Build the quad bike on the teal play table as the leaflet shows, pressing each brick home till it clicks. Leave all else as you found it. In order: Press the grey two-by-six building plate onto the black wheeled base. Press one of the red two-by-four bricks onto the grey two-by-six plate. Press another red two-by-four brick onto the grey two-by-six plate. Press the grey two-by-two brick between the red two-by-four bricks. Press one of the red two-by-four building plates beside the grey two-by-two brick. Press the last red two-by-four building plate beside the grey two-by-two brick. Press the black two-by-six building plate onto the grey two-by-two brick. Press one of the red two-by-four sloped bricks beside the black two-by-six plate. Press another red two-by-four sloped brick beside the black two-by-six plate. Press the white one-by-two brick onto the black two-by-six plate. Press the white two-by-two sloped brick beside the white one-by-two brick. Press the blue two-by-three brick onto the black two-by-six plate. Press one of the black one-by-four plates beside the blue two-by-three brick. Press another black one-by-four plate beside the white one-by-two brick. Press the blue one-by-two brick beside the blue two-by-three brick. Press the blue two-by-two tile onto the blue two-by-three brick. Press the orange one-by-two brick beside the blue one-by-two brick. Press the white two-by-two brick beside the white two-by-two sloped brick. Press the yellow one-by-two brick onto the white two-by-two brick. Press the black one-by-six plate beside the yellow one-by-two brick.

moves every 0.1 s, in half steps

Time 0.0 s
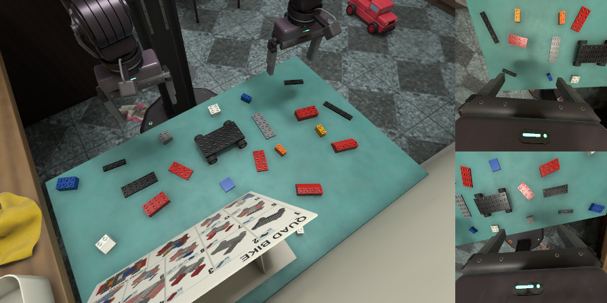C562 R452611335500600500409500459110e395559406 L538619375500600500409500459110e496559455

R499498502 L499498502500500500460
R501484498492498497500 L503494491500500500460
R503460492484494492500 L511486476500500500460
R508434477471488485500 L521478454
R516412457461484479500 L530476436500500500460
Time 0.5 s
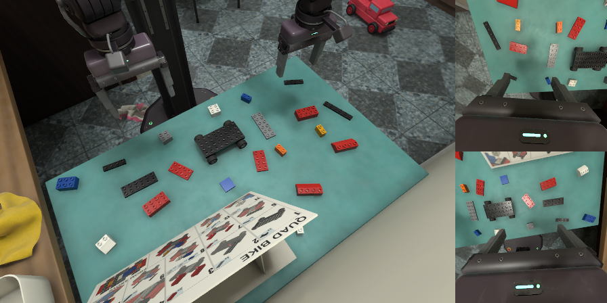C562 R454601331509598484412500453110e391559407 L541616368500600500409500459080e499559450

R525402439454484475500 L537476422498500499460
R530398424451482471500 L542476413498500499460
R532406424453482470500 L541476417500500500472
R527418431461484473500 L534478429
R521438448470488478500 L525486449
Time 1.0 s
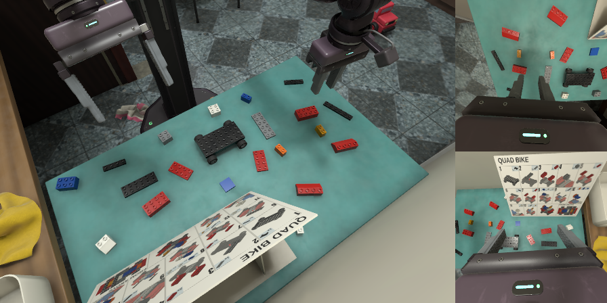C562 R462576311537579451420500440110e392559410 L552610346500600501409500459031e510554428

R514462467480492484500 L515494469
R505482485488496491500 L507498486
hold
R497498501
hold
